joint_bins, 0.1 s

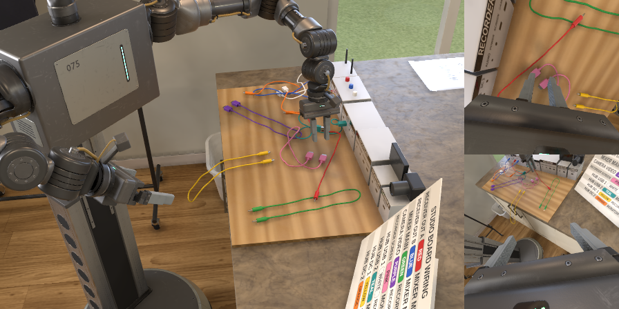R joints -50 130 43 130 -14 18 88, 432 -143 358, 5 75 -66, 100 -6 0, 110. L joints 74 75 -90 100 -61 -3 -105, 463 497 112, 20 -15 -97, -62 -79 0, 27. Torso joints 913. Base. Camera 1078 -602 1028, -52 59 -62, 77 63 -6

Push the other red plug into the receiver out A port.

128 128 128 128 128 128 128 255 131 114 128 121 123 132 112 62 128 128 128 128
